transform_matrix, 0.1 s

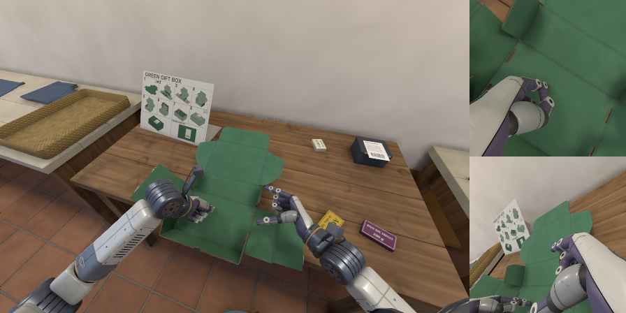R 397 -134 126, 42 88 -21, 91 -42 2, 71, tips 15 -12 123, 15 106 124, 6 43 74, -9 41 66, -21 39 60. L 413 19 44, -27 -66 -70, -75 -32 58, 0, tips 32 -78 94, 29 -109 123, 6 -41 64, -10 -37 59, -22 -37 55. Base. Head -7 45. Camera 126 -11 603, 71 -9 -70, -12 -99 0
right matrix: 0.065 0.906 0.418 0.397 0.197 -0.422 0.885 -0.134 0.978 0.025 -0.206 0.126; gripper: 0.071; thumb: 0.015 -0.012 0.123; index: 0.015 0.106 0.124; middle: 0.006 0.043 0.074; ring: -0.009 0.041 0.066; little: -0.021 0.039 0.060
left matrix: 0.606 -0.749 -0.266 0.413 -0.682 -0.318 -0.659 0.019 0.409 0.581 -0.703 0.044; gripper: 0.000; thumb: 0.032 -0.078 0.094; index: 0.029 -0.109 0.123; middle: 0.006 -0.041 0.064; ring: -0.010 -0.037 0.059; little: -0.022 -0.037 0.055
base: 0.000 0.000 0.000
head: -0.125 0.781

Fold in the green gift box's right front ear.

right matrix: -0.054 0.909 0.414 0.365 0.250 -0.389 0.887 -0.103 0.967 0.151 -0.207 0.123; index: 0.015 0.105 0.124; middle: 0.007 0.042 0.073; ring: -0.010 0.040 0.065; little: -0.021 0.039 0.059
left matrix: 0.637 -0.709 -0.303 0.415 -0.679 -0.330 -0.656 0.023 0.365 0.624 -0.691 0.030; index: 0.020 -0.132 0.108; ring: -0.010 -0.038 0.059; little: -0.021 -0.037 0.055
